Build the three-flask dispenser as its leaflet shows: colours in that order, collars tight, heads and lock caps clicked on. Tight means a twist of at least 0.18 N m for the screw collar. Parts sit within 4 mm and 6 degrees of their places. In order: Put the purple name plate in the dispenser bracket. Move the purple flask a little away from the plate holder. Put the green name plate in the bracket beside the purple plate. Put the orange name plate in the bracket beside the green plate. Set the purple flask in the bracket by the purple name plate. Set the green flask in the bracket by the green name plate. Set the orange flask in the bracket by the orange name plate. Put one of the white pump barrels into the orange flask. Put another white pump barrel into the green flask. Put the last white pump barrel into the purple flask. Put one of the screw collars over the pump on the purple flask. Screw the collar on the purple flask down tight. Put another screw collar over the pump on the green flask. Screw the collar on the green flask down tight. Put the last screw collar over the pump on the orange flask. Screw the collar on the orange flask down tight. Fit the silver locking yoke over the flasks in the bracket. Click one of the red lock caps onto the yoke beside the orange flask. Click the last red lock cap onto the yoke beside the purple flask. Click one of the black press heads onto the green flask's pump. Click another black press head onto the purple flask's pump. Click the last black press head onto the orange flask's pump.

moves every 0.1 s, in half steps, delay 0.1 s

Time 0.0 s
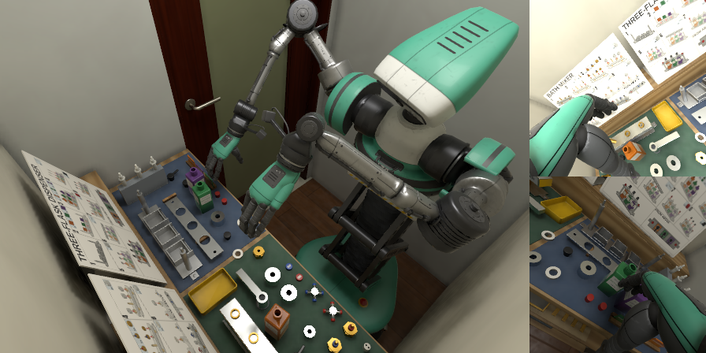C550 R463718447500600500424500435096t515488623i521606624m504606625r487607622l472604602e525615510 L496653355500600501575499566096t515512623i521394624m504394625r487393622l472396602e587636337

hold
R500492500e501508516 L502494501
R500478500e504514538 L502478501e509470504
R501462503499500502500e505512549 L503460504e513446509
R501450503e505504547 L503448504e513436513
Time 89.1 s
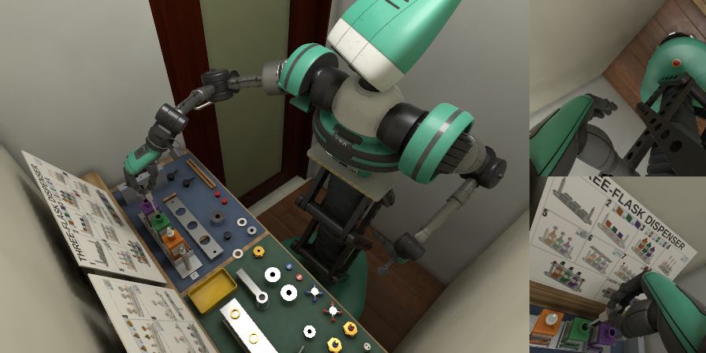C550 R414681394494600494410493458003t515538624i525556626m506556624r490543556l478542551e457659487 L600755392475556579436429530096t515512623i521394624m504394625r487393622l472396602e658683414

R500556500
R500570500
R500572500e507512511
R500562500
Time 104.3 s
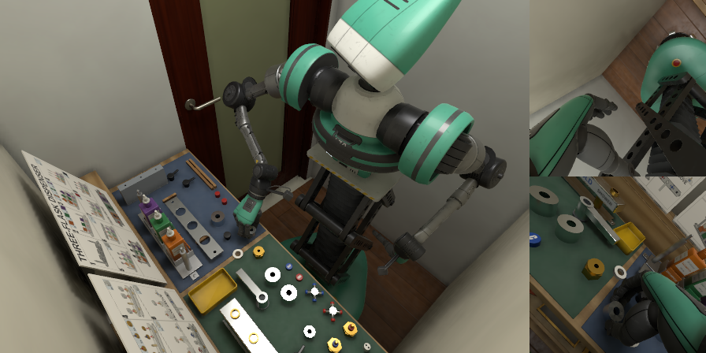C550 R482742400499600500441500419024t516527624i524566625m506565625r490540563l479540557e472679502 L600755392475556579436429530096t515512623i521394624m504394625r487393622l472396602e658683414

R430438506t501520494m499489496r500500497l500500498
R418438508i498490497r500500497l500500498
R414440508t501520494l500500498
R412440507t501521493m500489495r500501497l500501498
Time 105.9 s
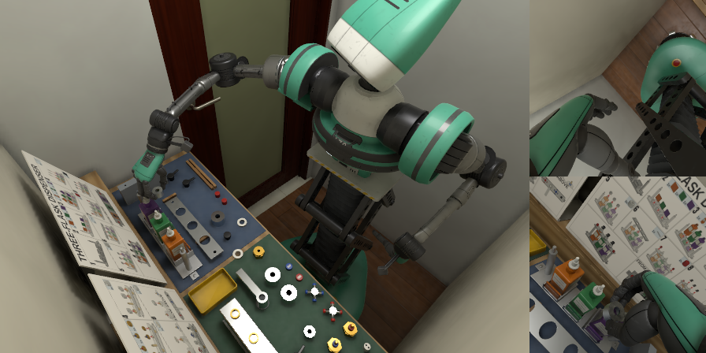C550 R408699408500600500441500419023t515527624i524566625m506565625r490543556l478542551e461656501 L600755392475556579436429530096t515512623i521394624m504394625r487393622l472396602e658683414

R458518503
R480516501
hold
hold
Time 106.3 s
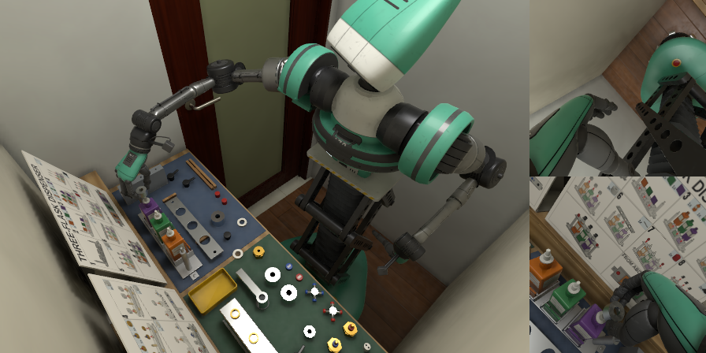C550 R400702408500600500441500419023t515527624i524566625m506565625r490543556l478542551e461658498 L600755392475556579436429530096t515512623i521394624m504394625r487393622l472396602e658683414

hold
R501506503
R501514503501500503500
R502520501
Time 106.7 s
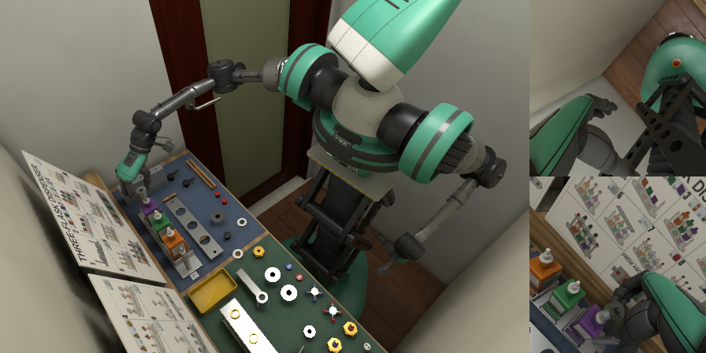C550 R400703409500600501441500419023t515527624i524566625m506565625r490543556l478542551e461658499 L600755392475556579436429530096t515512623i521394624m504394625r487393622l472396602e658683414

R502522501
R502524501
R500524500
R501516498
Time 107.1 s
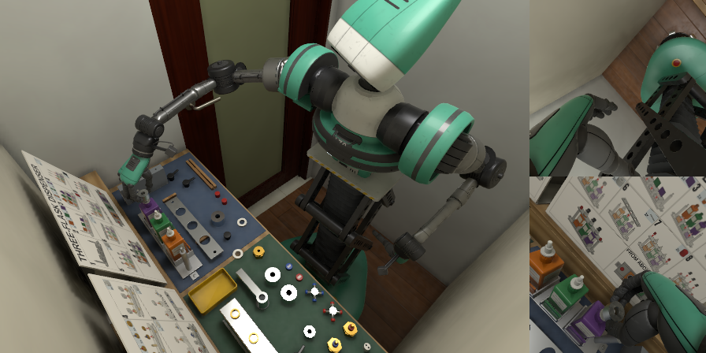C550 R400707409499600501441500419023t515527624i524566625m506565625r490543556l478542551e461659499 L600755392475556579436429530096t515512623i521394624m504394625r487393622l472396602e658683414

hold
hold
hold
R501500503495500502500
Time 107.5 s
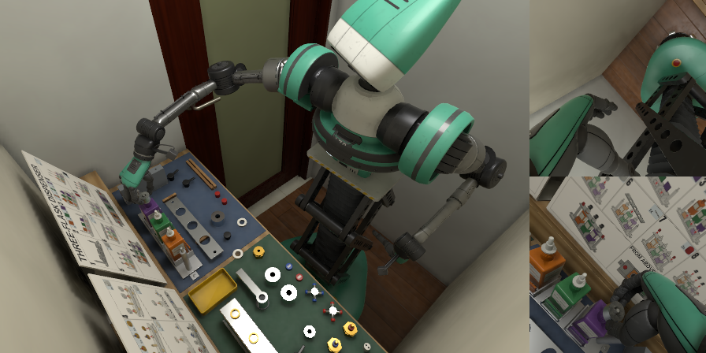C550 R401709409499600501441500419023t515527624i524566625m506565625r490543556l478542551e461660499 L600755392475556579436429530096t515512623i521394624m504394625r487393622l472396602e658683414

R502500505488498508500
R504502508483500511500
R505504508482500513500
R506504507486500508500
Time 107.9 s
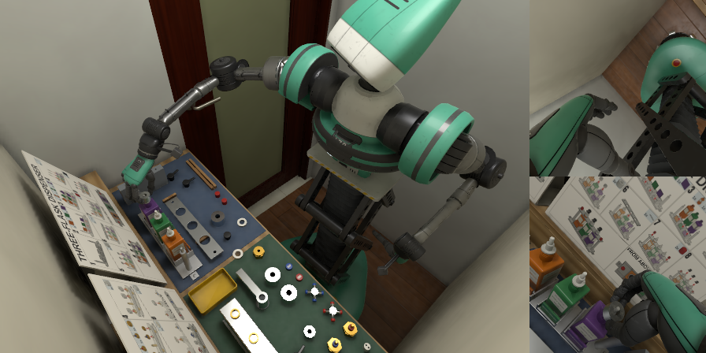C550 R401710410491599491442487420023t515527624i524566625m506565625r490543556l478542551e464657505 L600755392475556579436429530096t515512623i521394624m504394625r487393622l472396602e658683414

R503504503494500504500
hold
R499502497
R496500494503500499500
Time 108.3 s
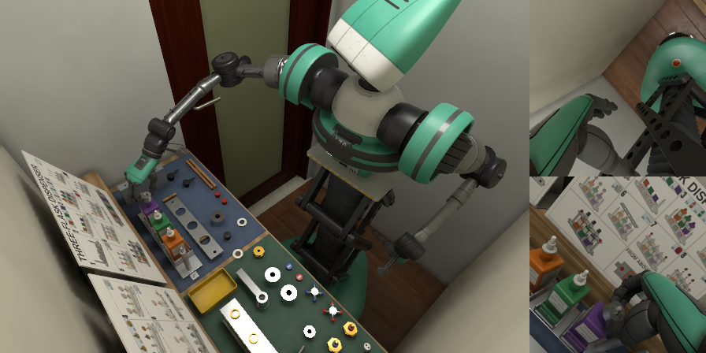C550 R401710410489599488442484420023t515527624i524566625m506565625r490543556l478542551e464657507 L600755392475556579436429530096t515512623i521394624m504394625r487393622l472396602e658683414

R495500492506500496500
R495500492507500492500
R496500494509500493500
R498500495508500495500
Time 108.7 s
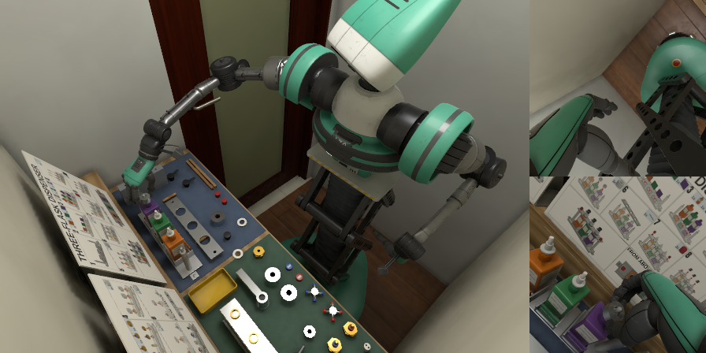C550 R400710409494600493442491419023t515527624i524566625m506565625r490543556l478542551e463659503 L600755392475556579436429530096t515512623i521394624m504394625r487393622l472396602e658683414

R501504498508500496500
R500504500508500495500
R499504502514500492500
R500502500512514492500t503526491
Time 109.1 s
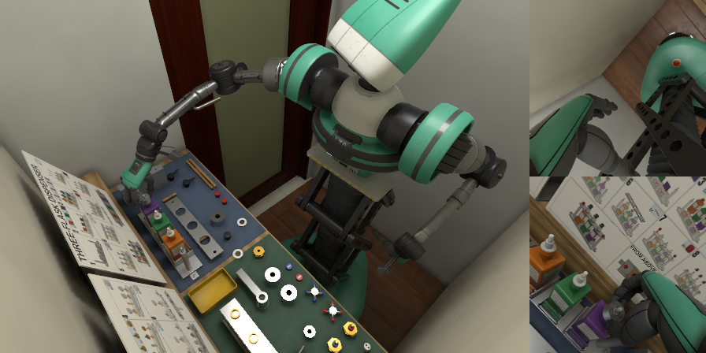C550 R400711409498600500441499419023t515527624i524566625m506565625r490543556l478542551e462661499 L600755392475556579436429530096t515512623i521394624m504394625r487393622l472396602e658683414

R502500501506542496500
R504500501499568502500
R501500503496586505500
R500500500497592503500
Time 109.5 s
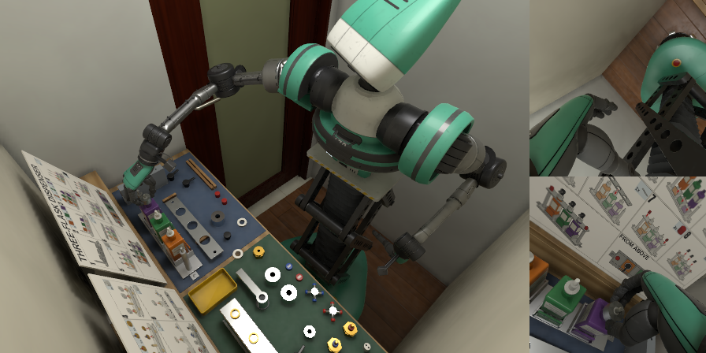C550 R401711409500600501412500452023t515527624i524566625m506565625r490543556l478542551e461662497 L600755392475556579436429530096t515512623i521394624m504394625r487393622l472396602e658683414

R501500496499594502500
R500500494502598501500e489528421
R499502497502604501500
R498504499500606500500
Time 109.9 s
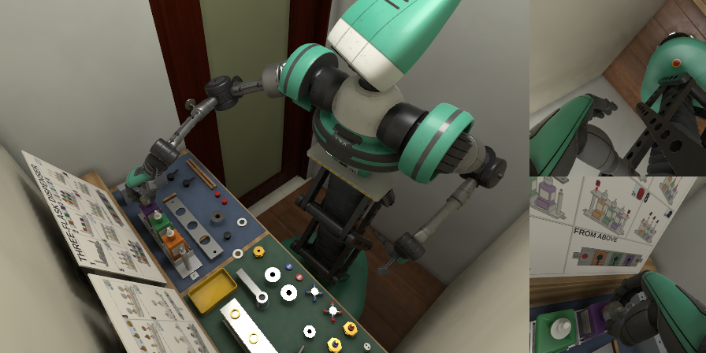C550 R400711409499600501403499523023t515527624i524566625m506565625r490543556l478542551e459668482 L600755392475556579436430530096t515512623i521394624m504394625r487393622l472396602e658683414

R501506498501606498500
R503504499503598499500
R503504499503584499500e506492410
R501502498502558501500
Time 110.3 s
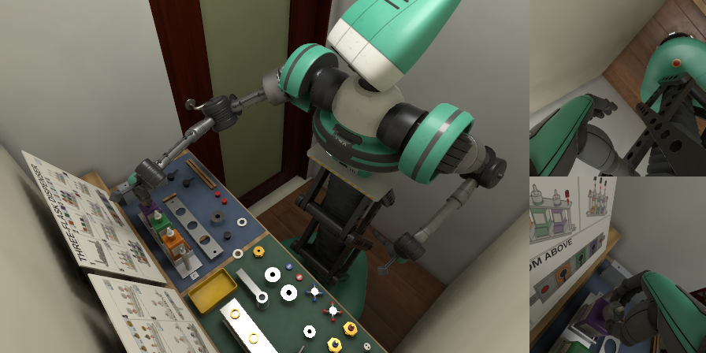C550 R401712409499600501441499581023t515527624i524566625m506565625r490543556l478542551e460670461 L600755392475556579436429530096t515512623i521394624m504394625r487393622l472396602e658683414

R500500500500526500500
hold
hold
hold
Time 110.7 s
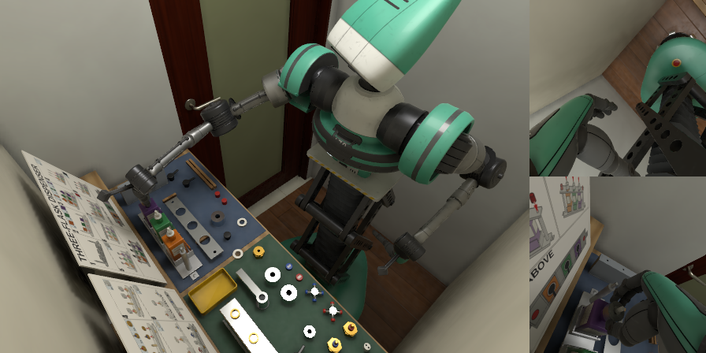C550 R401712409499600501451499587023t515527624i524566625m506564625r490543556l478542551e460669457 L600755392475556579436429530096t515512623i521394624m504394625r487393622l472396602e658683414

hold
R503502499
R503504499
hold
hold
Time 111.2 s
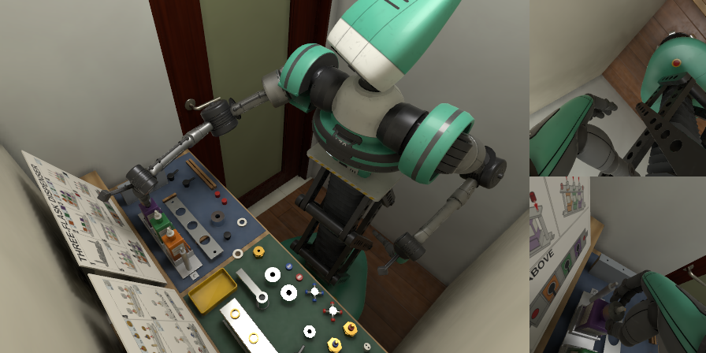C550 R401712409499600501451499587023t515527624i524566625m506564625r490543556l478542551e460670457 L600755392475556579436429530096t515512623i521394624m504394625r487393622l472396602e658683414

R500500500
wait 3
R500502500500502500500t501516496i499492498m500491497
Rt500503500i500499500m500498500
R501504498t500499500i500501500m500501500
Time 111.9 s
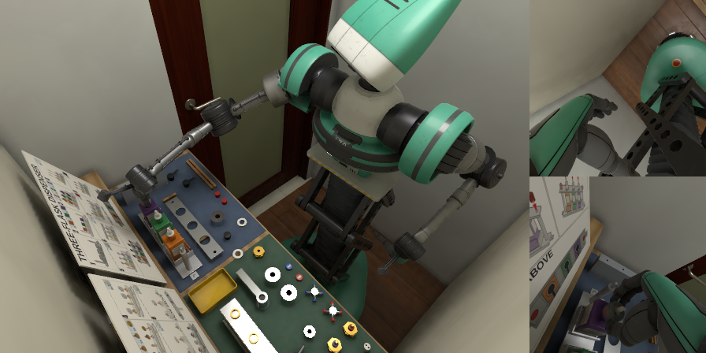C550 R401712409499600501452498587025t515525625i524566625m506565626r490543556l478542551e460669457 L601755392475556579436429530096t515512623i521394624m504394625r487393622l472396602e658683414

R501504498501494498500t500499500i500502500m500502500
R500504500501462498500t500499500i500502500m500502500
R498502499500428500500t500498500i500502500m500502500e489502579
R499498502500408500500t500496500i499505500m500506500r500499502l500499502
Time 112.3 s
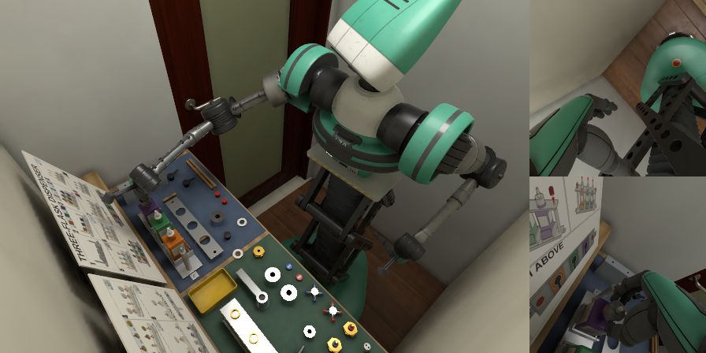C550 R400713408499600502424498565030t515524625i524569625m506568626r490543556l478542551e459670465 L600755392475556579436429530096t515512623i521394624m504394625r487393622l472396602e658683414

R501498503498400499500r500499504l501498503
R502498501498396499500t500498500i500502500m500503500r500497505l501498506
R500498500501394498500r500499506l500499504
R500498500501394498500i500499500l500500502e507464588
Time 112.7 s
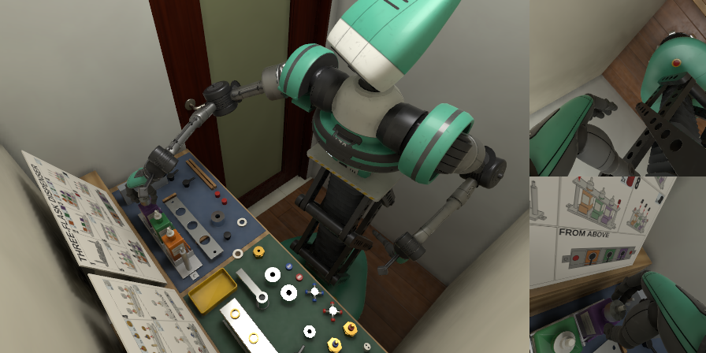C550 R401713409500600502400500503036t515521625i524572625m506572626r490540562l479539556e459667486 L600755392475556579436429530096t515512623i521394624m504394625r487393622l472396602e658683414

R500498500498396499500r500501503l500500502
R500498500496398499500r500500502
R497498501496400499500r500500502e504472536
R496496500496404499500l500500502
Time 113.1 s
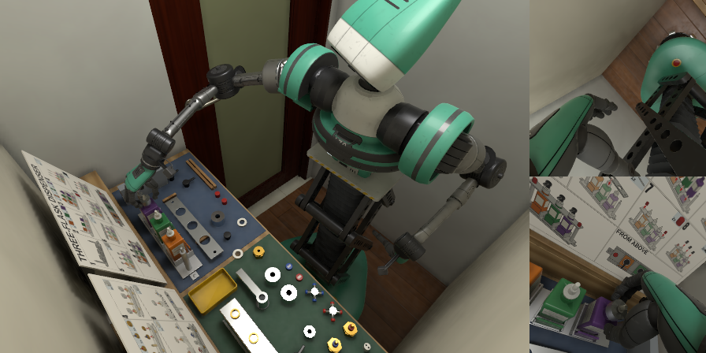C550 R401713409500600503425502433036t515521625i524572625m506572626r490540565l478539558e461660498 L600755392475556579436429530096t515512623i521394624m504394625r487393622l472396602e658683414

R496496500498410499500
R496498499498412499500t500506500i500495500m500494500l501500501
R498498499498408499500
R498498499498414499500i500495500m500494500
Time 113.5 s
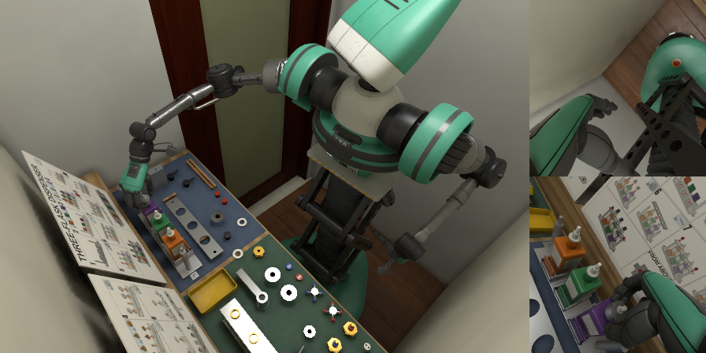C550 R401713409500600502483502402029t515525625i524568625m506568626r490541566l479539560e459662493 L600755392475556579436429530096t515512623i521394624m504394625r487393622l472396602e658683414

R501498498498438499500t500500499i500495500m500499500
R501498498498478499500t500505499i500498500m500497499
R500500500500532500500t501517496i499494498m500492497r500500498l500500498
R499500502502574501500t502529491i498489496m499487494r500500497e510480559
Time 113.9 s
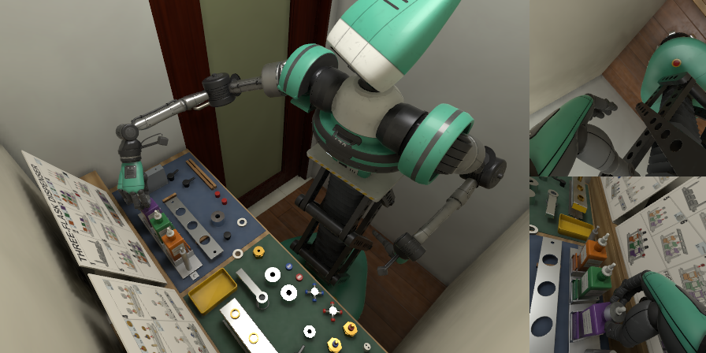C550 R400713408500600501499501400026t515526624i524566625m506567626r490541565l479539559e459663489 L600755392475556579436429530096t515512623i521394624m504394625r487393622l472396602e658683414

R501500503502588501500t503531488i498486495m499485493l500500497
R502500501499586502500t504531488m499484493r500500497
R503500499499588502500i498486496r500500497l501500498
R501498498500590500500l501501498
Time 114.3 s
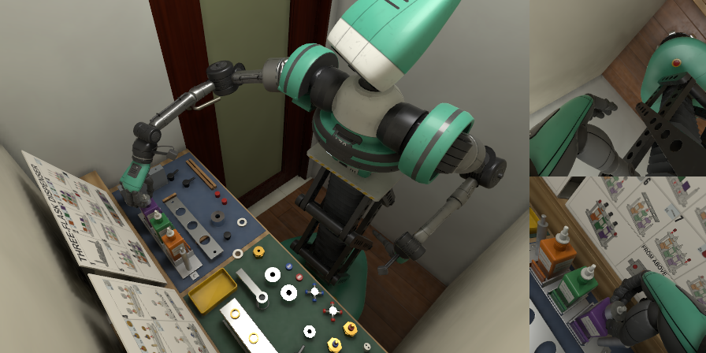C550 R401713409500600502439501421023t515528624i524565625m506566625r491540562l479539556e461659498 L600755392475556579436429530096t515512623i521394624m504394625r487393622l472396602e658683414

R500498500500594500500r499500497l501501498
R500500500500602500500
R498500499500608500500i498485495r500501497l500500498
R499500497502610501500
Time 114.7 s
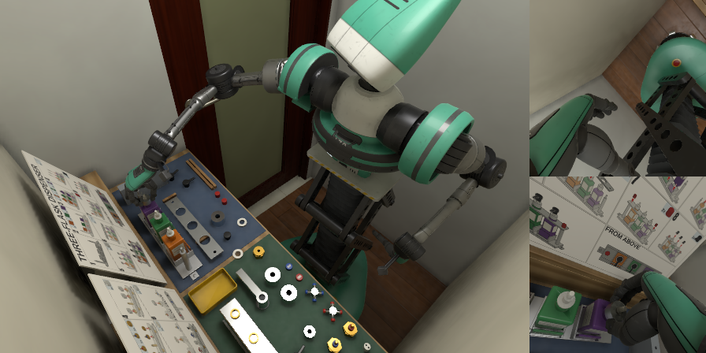C550 R400713409500600501402500481023t515528624i524566625m505566625r490541559l479540554e460663492 L600755392475556579436429530096t515512623i521394624m504394625r487393622l472396602e658683414

R500500500502610501500r500501498l500500498
R500498500502610501500
R500498500503610499500
R503500499503610499500r499501499l500501499
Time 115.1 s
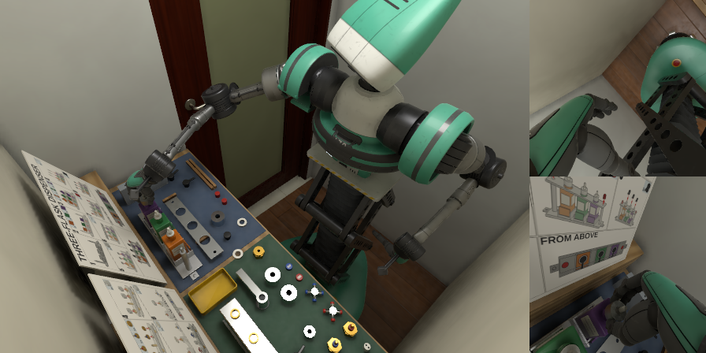C550 R400713409499600500418499558023t515528624i524566625m505566625r490541557l479540552e459669471 L600755392475556579436430530096t515512623i521394624m504394625r487393622l472396602e658683414

R504500500503596499500t502517495i499492498m500491497r500501499
R504500500503566499500t500502500i500499500m500499500r501500500l500500501e505484429
R502500501503518499500t500499500i500501500m500501500r500499501l500499501e494478483
R501498503501462498500t500499500i500502500m500501500
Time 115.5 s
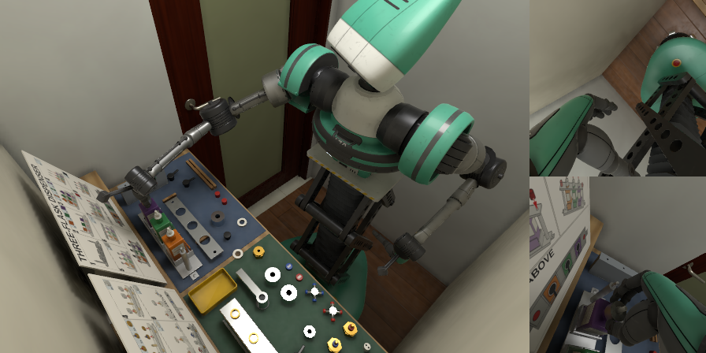C550 R400713408499600502453498588026t515526625i524567626m506567626r491542557l478541552e459667457 L600755392475556579436429530096t515512623i521394624m504394625r487393622l472396602e658683414

R501500503501420498500t500499500i500502500m500502500
R501500503500400500500t500498500i500502500m500502500e491492603
R502500501498394499500t500495500i500505500m500505500r500500502l501500502
R502500501499392497500m500503500r500499504l501499504
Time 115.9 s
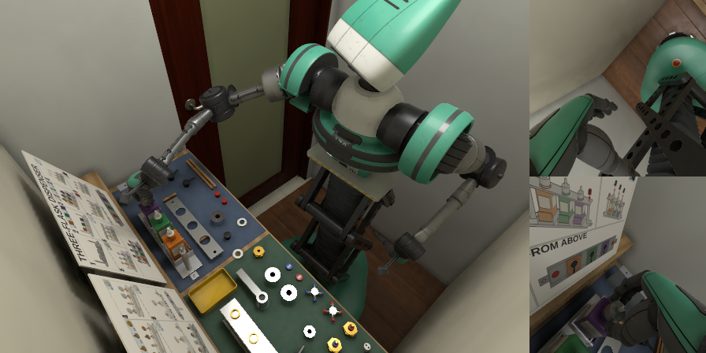C550 R400713409499600501408499540032t515523625i524570626m506570626r490541558l478540553e458665477 L600755392475556579436429530096t515512623i521394624m504394625r487393622l472396602e658683414

R502500501501392498500t500497500i499502500l500499503
R500498500498392499500t500499500m501500500
R500498500498394499500t500501500r500500502l500500502e510466570
R500498500498398499500r500500502
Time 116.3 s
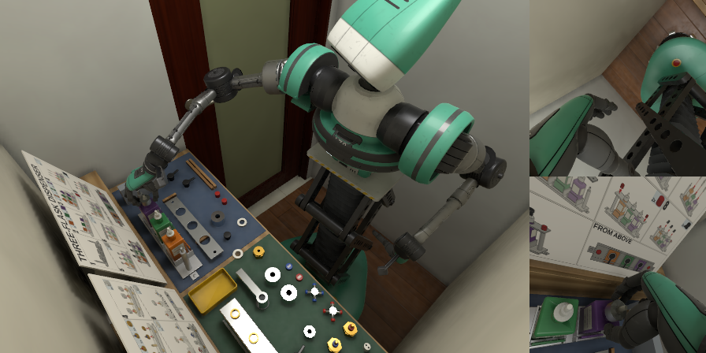C550 R401714409500600503411501454036t515521624i523572625m506572626r490540562l478539557e460660495 L600755392475556579436429530096t515512623i521394624m504394625r487393622l472396602e658683414

R498498499498404499500r500500502
R496498499496410499500r500500502l501500502
R496498499496412499500t500501500i500499500m500498500r500500503l501500502
R498498499498412499500t500505500i500495500m500494500
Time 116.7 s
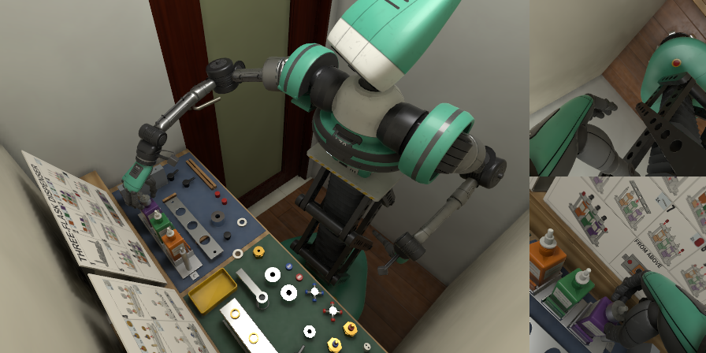C550 R401714409500600502452502412035t515522624i523572625m507572626r490540564l479539559e460658498 L600755392475556579436429530096t515512623i521394624m504394625r487393622l472396602e658683414

R498498499498412499500
R498498499498418499500t500505500i500495500m500494500
R499498497498438499500t499500500i500495500m500499499
R501498498500460500500t500504499i500498499m500497498
